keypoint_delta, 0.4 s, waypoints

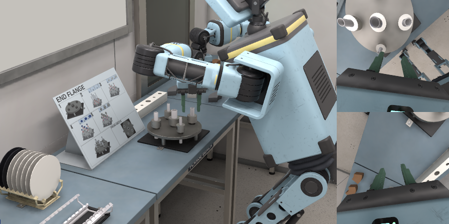R 134 742 2216, 0 100 -1, -95 -1 -31, 44. L 86 752 1902, 0 100 0, 100 0 8, 49. Base. Camera 908, 0 37 93, 100 1 0

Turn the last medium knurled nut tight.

R499501500502500500502501500 L490490406500500498500500498 B500500500
